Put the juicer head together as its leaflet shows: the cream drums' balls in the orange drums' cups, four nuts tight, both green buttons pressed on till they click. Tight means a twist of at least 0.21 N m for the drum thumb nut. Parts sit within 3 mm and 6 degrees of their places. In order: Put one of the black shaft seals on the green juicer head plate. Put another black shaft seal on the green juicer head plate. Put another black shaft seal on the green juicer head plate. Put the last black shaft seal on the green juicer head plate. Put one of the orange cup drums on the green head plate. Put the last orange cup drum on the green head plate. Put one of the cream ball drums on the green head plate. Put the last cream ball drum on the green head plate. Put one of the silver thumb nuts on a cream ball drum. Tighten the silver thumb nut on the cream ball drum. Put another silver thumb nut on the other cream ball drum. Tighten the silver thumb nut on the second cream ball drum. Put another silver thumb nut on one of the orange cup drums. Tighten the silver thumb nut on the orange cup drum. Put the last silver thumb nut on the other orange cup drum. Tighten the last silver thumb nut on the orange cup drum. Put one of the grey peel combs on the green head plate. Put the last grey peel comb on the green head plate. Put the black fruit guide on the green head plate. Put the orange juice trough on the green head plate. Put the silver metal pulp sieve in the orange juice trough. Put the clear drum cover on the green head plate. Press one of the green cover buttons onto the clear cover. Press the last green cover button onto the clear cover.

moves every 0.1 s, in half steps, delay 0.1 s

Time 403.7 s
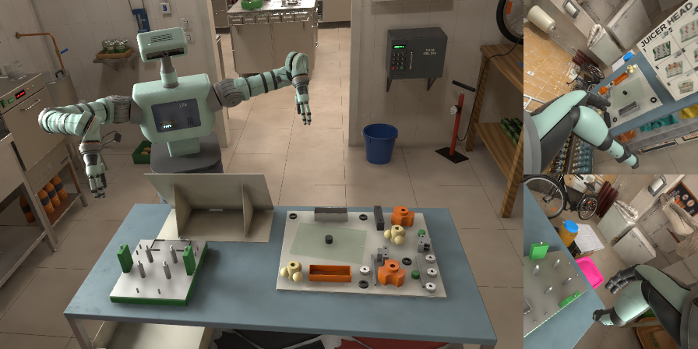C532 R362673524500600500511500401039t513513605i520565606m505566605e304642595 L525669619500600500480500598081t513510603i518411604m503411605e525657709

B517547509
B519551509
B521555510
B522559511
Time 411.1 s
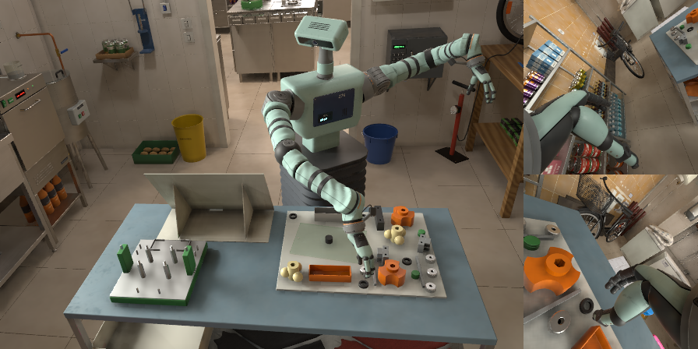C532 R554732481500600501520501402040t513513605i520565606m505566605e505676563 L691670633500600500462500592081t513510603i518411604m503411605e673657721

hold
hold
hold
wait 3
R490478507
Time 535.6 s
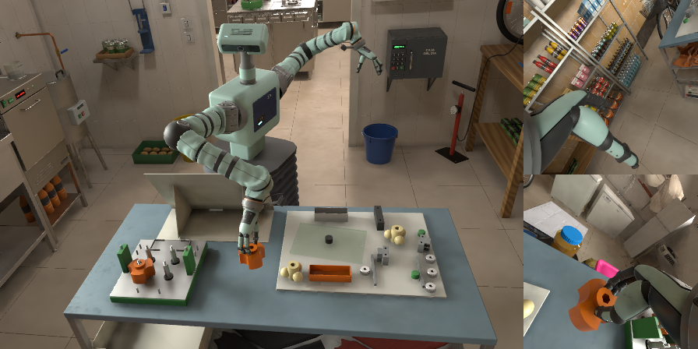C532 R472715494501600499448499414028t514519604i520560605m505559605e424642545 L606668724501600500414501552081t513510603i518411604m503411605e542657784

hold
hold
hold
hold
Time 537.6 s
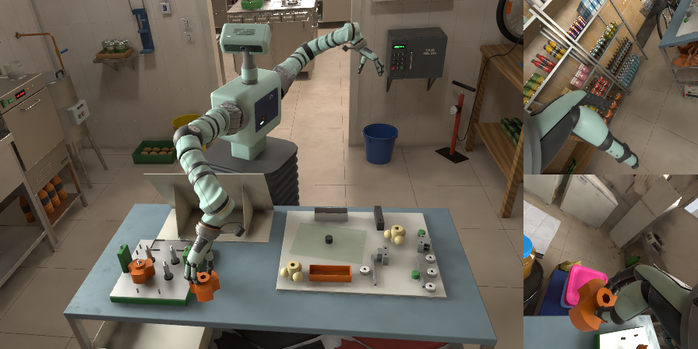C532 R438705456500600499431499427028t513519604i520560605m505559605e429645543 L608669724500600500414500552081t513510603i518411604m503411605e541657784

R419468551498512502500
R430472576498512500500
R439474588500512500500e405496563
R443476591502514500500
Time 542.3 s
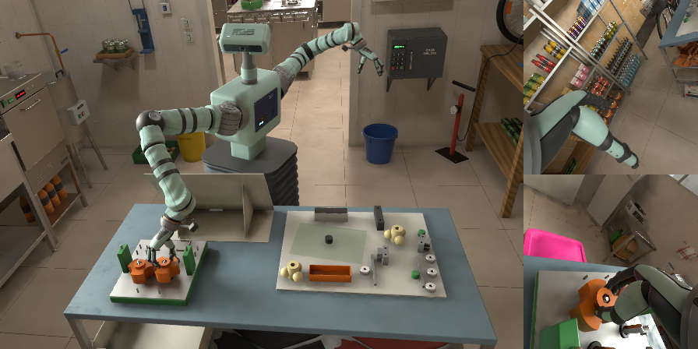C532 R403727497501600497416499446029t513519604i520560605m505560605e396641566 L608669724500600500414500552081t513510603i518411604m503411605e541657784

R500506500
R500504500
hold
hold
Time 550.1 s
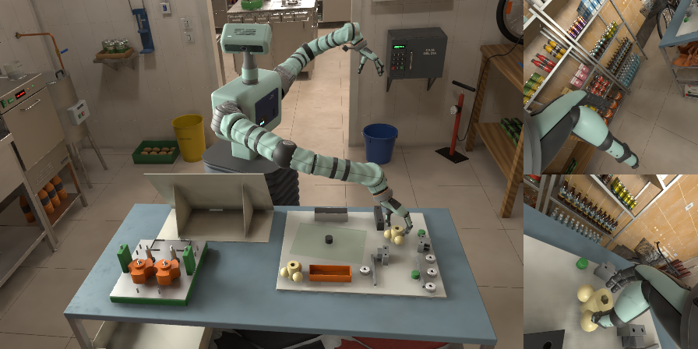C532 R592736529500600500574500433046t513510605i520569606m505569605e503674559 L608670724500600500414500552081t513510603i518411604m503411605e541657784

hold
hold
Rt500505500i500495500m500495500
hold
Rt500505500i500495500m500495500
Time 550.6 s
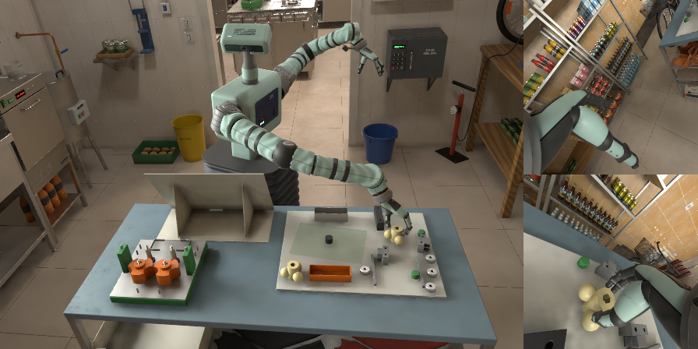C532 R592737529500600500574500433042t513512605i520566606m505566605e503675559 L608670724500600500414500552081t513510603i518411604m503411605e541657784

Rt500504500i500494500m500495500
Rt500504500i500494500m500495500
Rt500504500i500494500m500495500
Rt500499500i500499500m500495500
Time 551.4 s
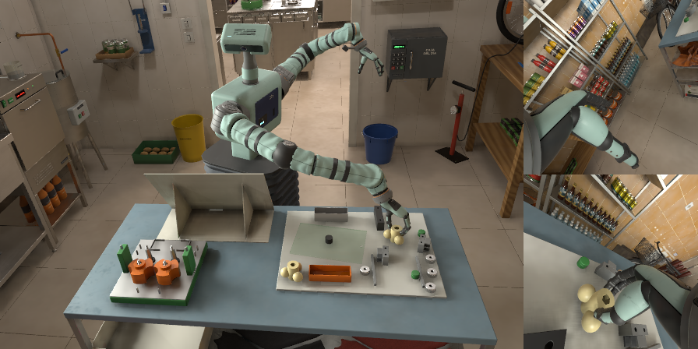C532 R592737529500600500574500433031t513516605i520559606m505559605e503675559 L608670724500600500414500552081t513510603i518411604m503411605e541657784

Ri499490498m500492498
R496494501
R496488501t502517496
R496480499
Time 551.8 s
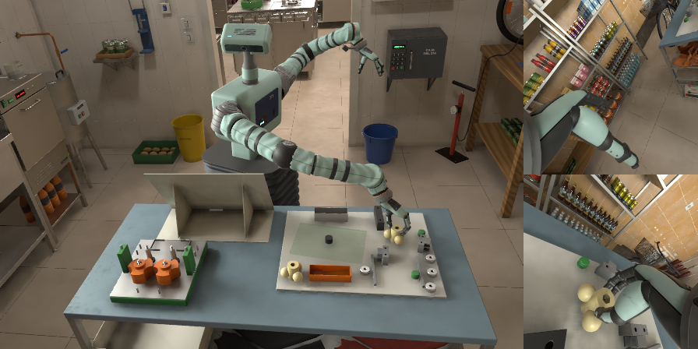C532 R592736529500600500574500433029t513518604i521560606m505559605e503675559 L608670724500600500414500552081t513510603i518411604m503411605e541657784

R496476499
R496474501
R496474501t502520495i498488497m500491497
R496478499t503523493i498487496m500490496
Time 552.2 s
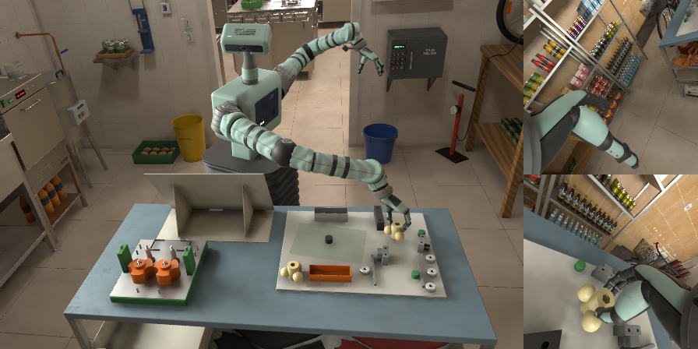C532 R592732529500600500574500433029t513518604i521560606m505559605e502672558 L608670724500600500414500552081t513510603i518411604m503411605e541657784

Rt503525493i498486496m500489496
hold
hold
Rt503525492
R488488500500504500500
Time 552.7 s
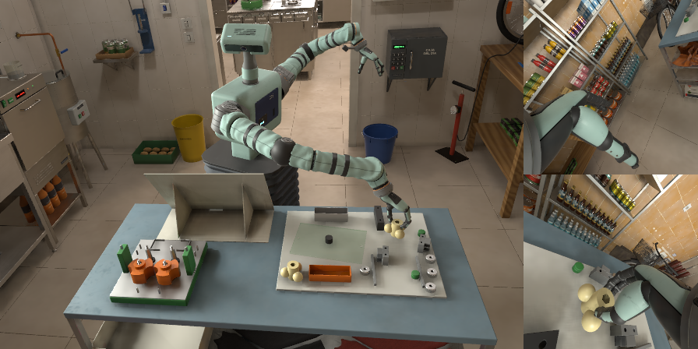C532 R592730529500600500574500433029t513518605i520559605m505559605e502671557 L608670724500600500414500552081t513510603i518411604m503411605e541657784

R471470500500512500500
R448460496500518500500
R427462495500524500500
R409468492500532500500
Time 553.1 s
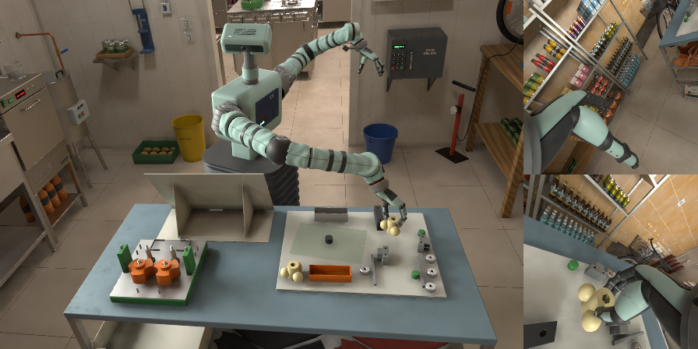C532 R586725529500600499569499427029t513518604i520559605m505559605e496666552 L608670724500600500414500552081t513510603i518411604m503411605e541657784

R396472493502536500500
R392472492502536502500e426470466
R390474492500538502500
R390474492500538502500
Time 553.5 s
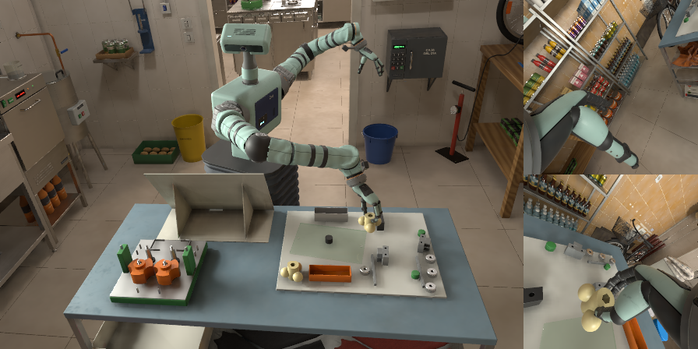C532 R568720528502600499552499414029t513518604i520559605m505559605e480657543 L608670724500600500414500552081t513510603i518411604m503411605e541657784

R390474492500538502500
R390474490500538502500
R390474492502538502500
R390474492503538504500
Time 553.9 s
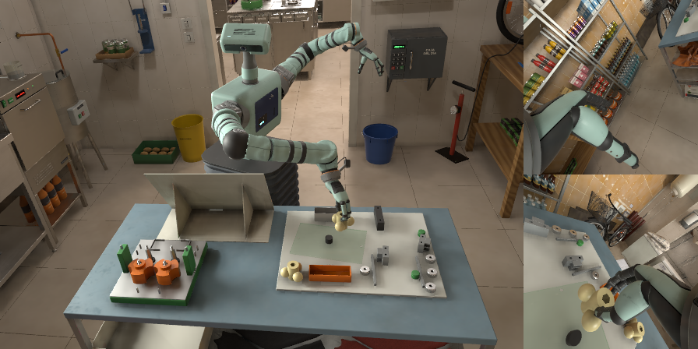C532 R542714525502600498522498402029t513518604i520559605m505559605e464650539 L608670724500600500414500552081t513510603i518411604m503411605e541657784

R388476492501538504500
R388476492500538502500
R390474492500538502500
R390474492500538502500
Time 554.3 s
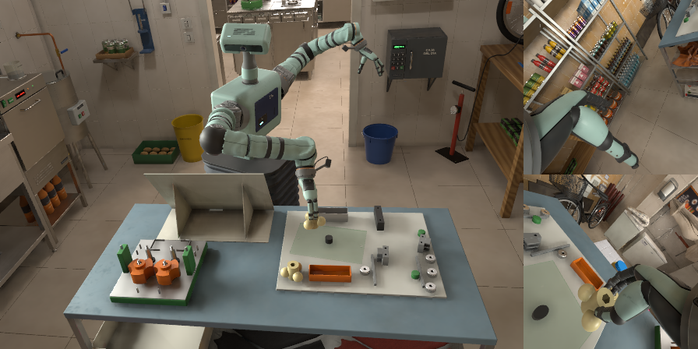C532 R521710524501600499498499400029t513518604i520559605m505559605e447645539 L608670724500600500414500552081t513510603i518411604m503411605e541657784

R390474492500538502500
R390474492500538502500
R390476492500538502500
R391476494500538502500
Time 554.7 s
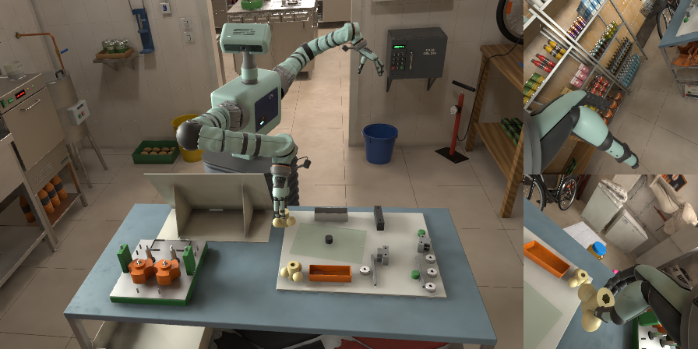C532 R494704521501600498467499406029t513518604i520559605m505559605e429642543 L608670724500600500414500552081t513510603i518411604m503411605e541657784

R391474494500540502500
R390474492501540504500
R390474492501538504500
R390474492500538502500
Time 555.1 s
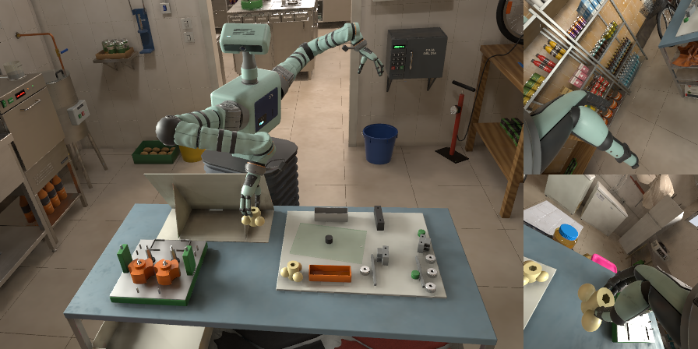C532 R471699520500600498441499419029t513518604i520559605m505559605e413640551 L608670724500600500414500552081t513510603i518411604m503411605e541657784

R391476494500538502500
R389474494500538502500
R390474492500538502500e457476558
R390474492500538502500e467470558
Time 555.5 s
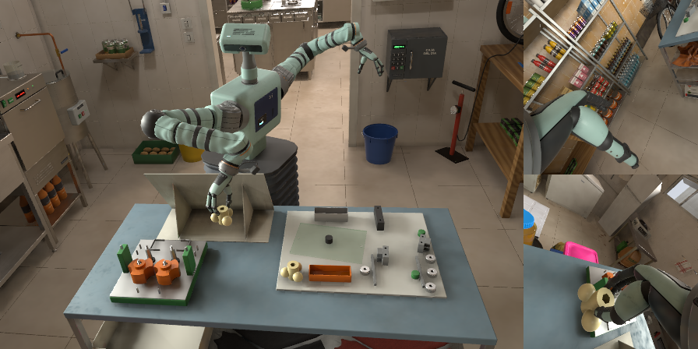C532 R447695518499600499421499439029t513518604i520559605m505559605e399639563 L608670724500600500414500552081t513510603i518411604m503411605e541657784

R390472492498538502500e470478553
R392480494498538502500
R392494494500536502500
R405514493500534500500
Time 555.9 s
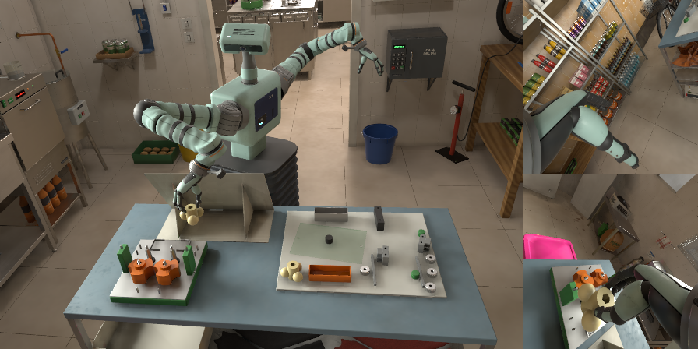C532 R424690516499600499407498464029t513518604i520559605m505559605e392634575 L608669724500600500414500552081t513510603i518411604m503411605e541657784

R423534495500532500500
R446548495498526502500e505500493
R469552496498522502500e511496483
R485546499500518502500e512502479
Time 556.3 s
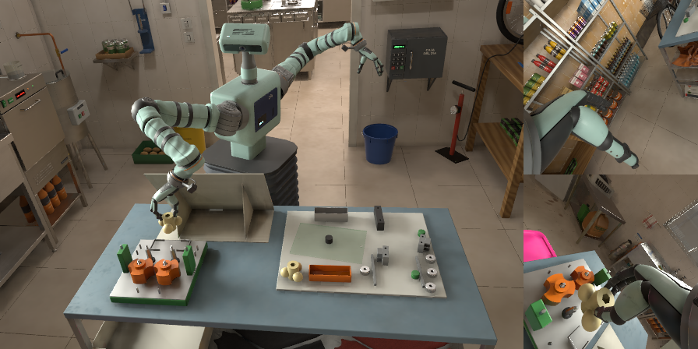C532 R408696515499600500401499484029t513518604i520559605m505559605e390634577 L607669724500600500414500552081t513510603i518411604m503411605e541657784

R494538499500514500500
R496532501
R498530502
R500524502
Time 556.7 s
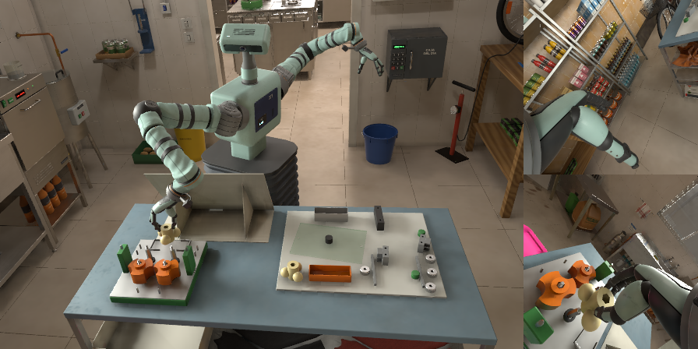C532 R404707514498600500400498497029t513518604i520559605m505559605e392635573 L608670724500600500414500552081t513510603i518411604m503411605e541657784

R500514500500502500500
R500504500
hold
hold
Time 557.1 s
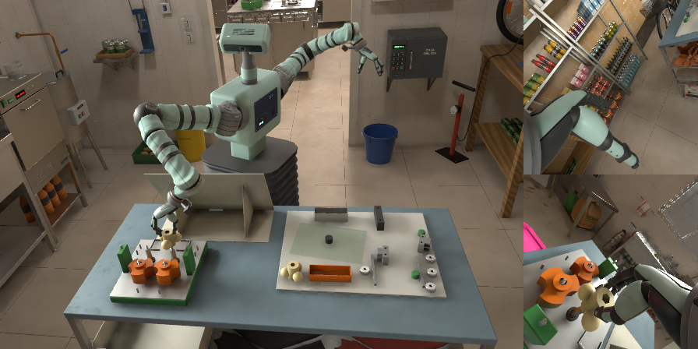C532 R404711514498600500400498498029t513518604i520559605m505559605e393636572 L608669724500600500414500552081t513510603i518411604m503411605e541657784

hold
Rt504525492i498486496
hold
R502496502
hold
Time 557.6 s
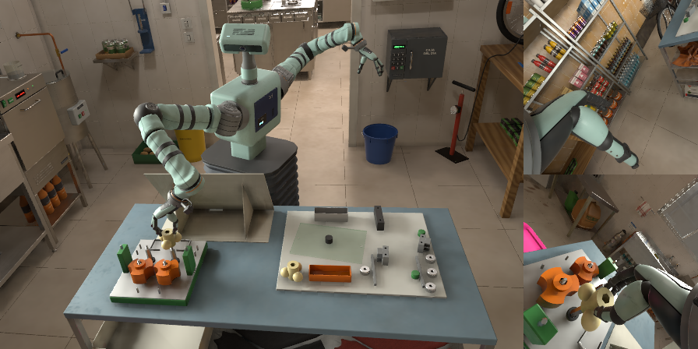C532 R404711514498600500400498498029t514518604i520559605m505559605e393636572 L608669724500600500414500552081t513510603i518411604m503411605e541657784

R500498502
hold
hold
hold
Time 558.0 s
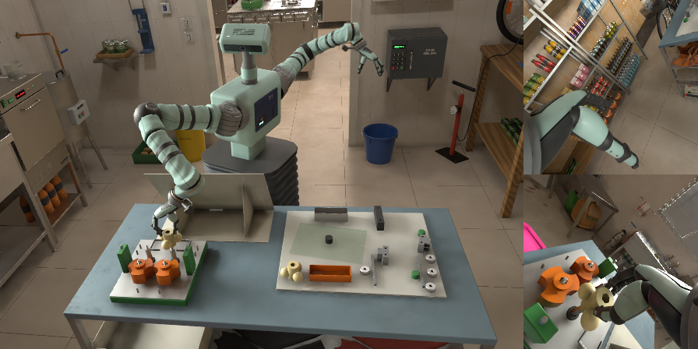C532 R405711514498600500400498498029t515518604i520560605m505559605e393636572 L608669724500600500414500552081t513510603i518411604m503411605e541657784

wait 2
R500498502500498500500
R500502502500494498500t501525492
R500502500500492498500
R500502500500494498500
R500504502500496498500
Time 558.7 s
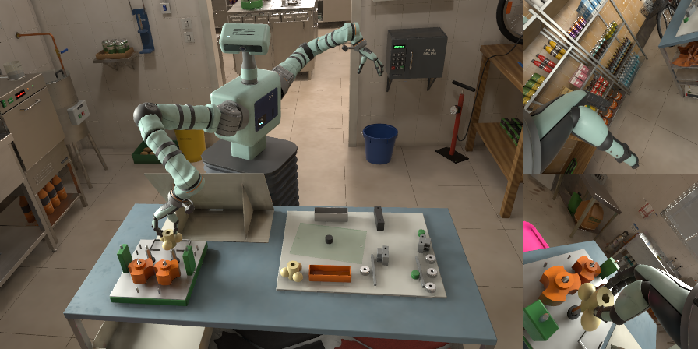C532 R405712514499600500400499495029t514518604i520560605m505559605e393636572 L608670724500600500414500552081t513510603i518411604m503411605e541657784

R500506502
R498508500
R500508500
R500508500
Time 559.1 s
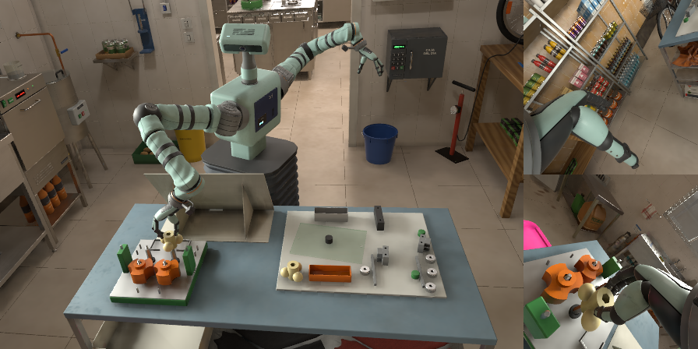C532 R405714515500600499400500492029t514518604i520559605m505559605e392637572 L608669724500600500414500552081t513510603i518411604m503411605e541657784

R500508500
R500508500
R498508502
R498506502
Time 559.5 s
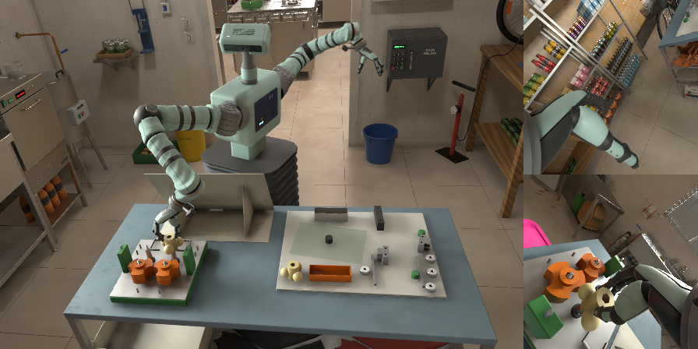C532 R405717514500600499400500492029t514518604i520559605m505559605e393637571 L608669724500600500414500552081t513510603i518411604m503411605e541657784

R500506500
R500506500e499508496
Re498508498
hold
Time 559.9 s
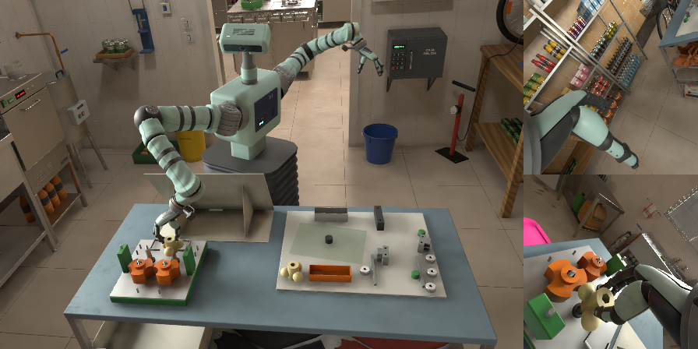C532 R405719514500600499400500492029t514518604i520560605m505559605e393638570 L608669724500600500414500552081t513510603i518411604m503411605e541657784

hold
R500506502
R500516502
R500522500500498500500
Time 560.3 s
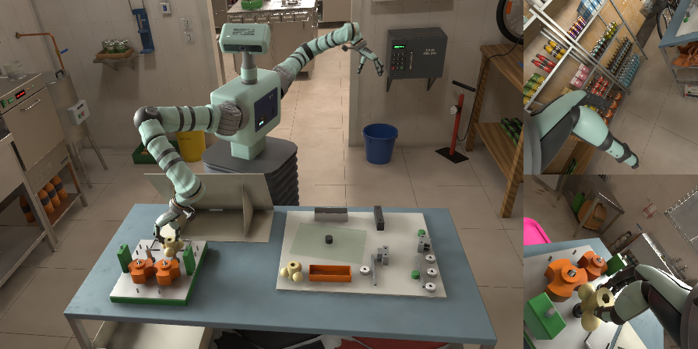C532 R405719514500600499400500492029t514518604i520560605m505559605e393639570 L608669724500600500414500552081t513510603i518411604m503411605e541657784

R500524500500496500500
R500522500498494500500
R500518502498494500500
R500514502500496500500
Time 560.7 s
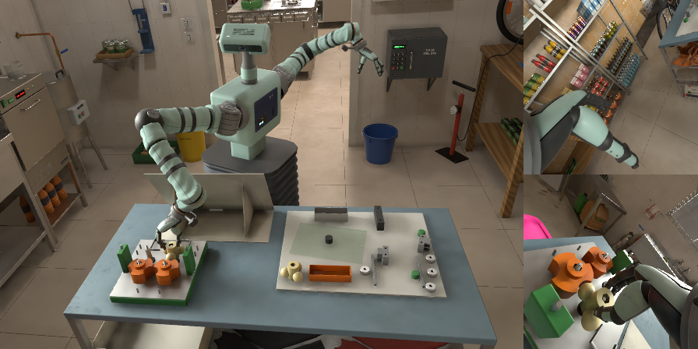C532 R405725514500600499400500490029t514518604i520560605m505559605e394640568 L608669724500600500414500552081t513510603i518411604m503411605e541657784

R500510500500496500500e509496492
R500506500
R500502502
hold
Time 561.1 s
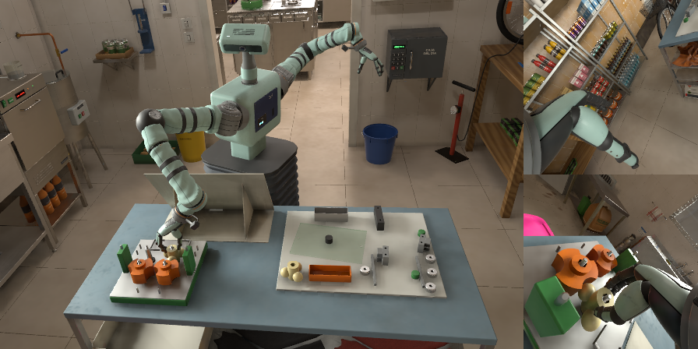C532 R405729514499600499401499487029t514518604i520560605m505559605e396640566 L608670724500600500414500552081t513510603i518411604m503411605e541657784

hold
R500498500t501519495i498489497m500492497
Rt500506499i499496499m500497499
Rt500499500i500501500m500501500
Rt500499500i500501500m500501500
Rt500499500i500502500m500502500
Rt500498500i500502500m500502500
Rt500495500i500505500m500505500
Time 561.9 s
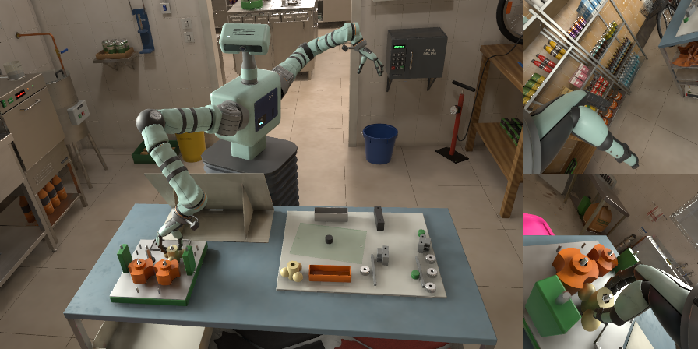C532 R405729514500600499401499487033t514516605i520562606m505561605e396640566 L608670724500600500414500552081t513510603i518411604m503411605e541657784

Rt500493500i500507500m500508500
Rt499495500i500505500m500506500
Rt499498500
R500494502
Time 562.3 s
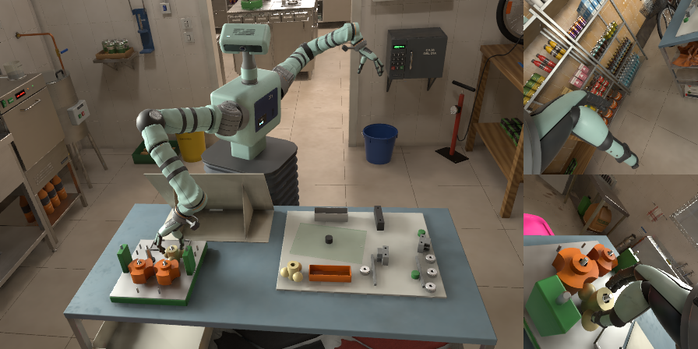C532 R405729514500600499401499487045t513510605i520568606m505568605e396640566 L608670724500600500414500552081t513510603i518411604m503411605e541657784

R500472502500498500500
R500450500500496500500
R498440500500488500500
R500436502500478500500
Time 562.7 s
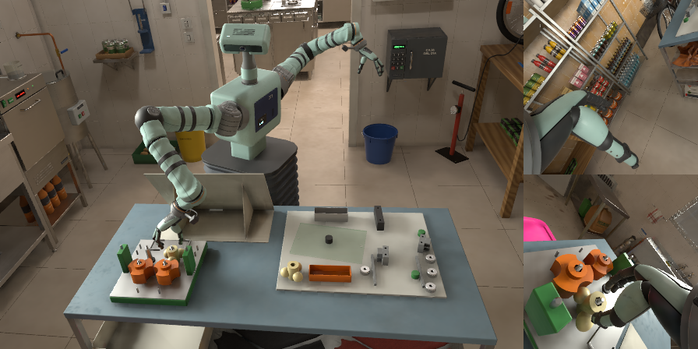C532 R405722514500600499401499484046t513510605i520568606m505569605e394638569 L608669724500600500414500552081t513510603i518411604m503411605e541657784

R510430500502472500500e482482541
R524426495502468500500e485486536
R547436490500464500500e495488517
R568450484500462500500e505492497
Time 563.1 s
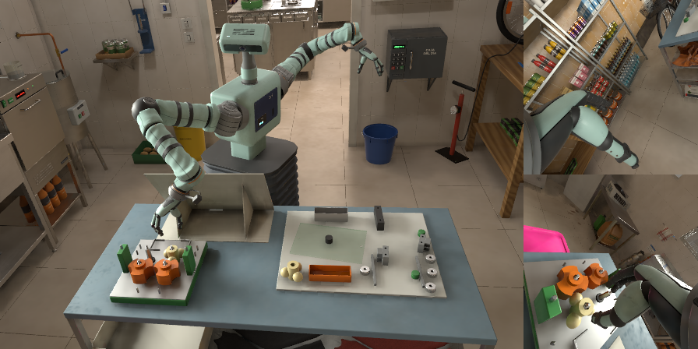C532 R409707514500600499407500463046t513510605i520568606m505569605e390634578 L608669724500600500414500552081t513510603i518411604m503411605e541657784

R582464481500462500500e512496481
R588474480500462500500e517502472
R588476480500462500500e518504470
R588476482500462500500e520506467
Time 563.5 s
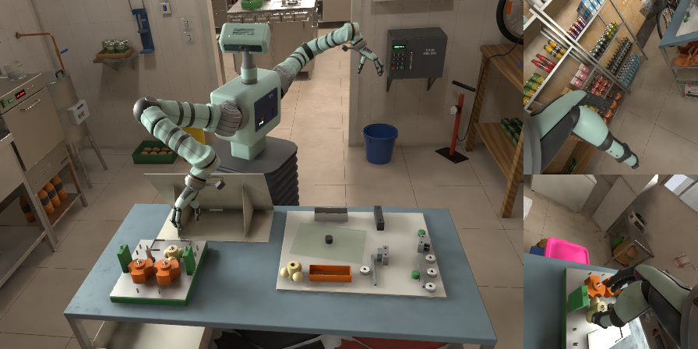C532 R424700510500600499420499440046t513510605i520568606m505569605e393633574 L608670724500600500414500552081t513510603i518411604m503411605e541657784

R586476482500462498500e522508467
R586476482500462498500e524506467
R586476482500462500500e527508464
R586476480500464500500e529510461
